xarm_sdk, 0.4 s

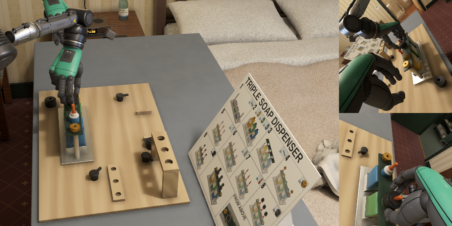R 499 24 147, -1 0 -100, -46 -89 0, 38, tips 15 20 124, 24 73 125, 6 73 125, -10 41 61, -22 39 56. L 472 282 202, 13 -27 -96, -16 94 -28, 20, tips 15 -29 125, 24 -64 125, 6 -64 126, -10 -40 66, -21 -39 59. Base. Camera 483 -1174 902, 20 80 -56, 98 -22 4
right.set_servo_cartesian([499.2, 23.8, 146.8, 179.9, 0.5, -27.3])
right.set_gripper_position(340)
right.move_thumb(14.8, 19.9, 124.2)
right.move_index(24.1, 73.1, 125.3)
right.move_middle(6.0, 73.4, 125.4)
right.move_ring(-10.3, 40.7, 61.3)
right.move_little(-21.6, 39.4, 56.0)
left.set_servo_cartesian([472.0, 281.5, 201.6, -163.4, 4.3, -168.9])
left.set_gripper_position(180)
left.move_thumb(15.1, -29.1, 124.6)
left.move_index(24.0, -64.4, 125.3)
left.move_middle(6.2, -64.4, 125.8)
left.move_ring(-10.0, -40.0, 66.0)
left.move_little(-21.1, -39.3, 59.2)
base.move(0.0, 0.0, 0.0)

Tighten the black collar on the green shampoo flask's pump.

right.set_servo_cartesian([498.9, 25.8, 149.6, 180.1, 0.2, 12.0])
right.set_gripper_position(341)
right.move_thumb(14.1, 19.9, 124.2)
right.move_index(24.1, 73.2, 125.3)
right.move_middle(6.0, 72.8, 125.4)
right.move_ring(-10.3, 41.0, 65.1)
right.move_little(-21.5, 39.2, 58.8)
left.set_servo_cartesian([471.9, 281.4, 201.7, -163.4, 4.3, -168.9])
left.set_gripper_position(178)
left.move_thumb(15.1, -28.9, 124.6)
left.move_middle(6.2, -64.3, 125.8)
left.move_ring(-10.0, -40.0, 66.2)
left.move_little(-21.6, -39.3, 58.7)
base.move(-0.1, -0.2, 0.0)
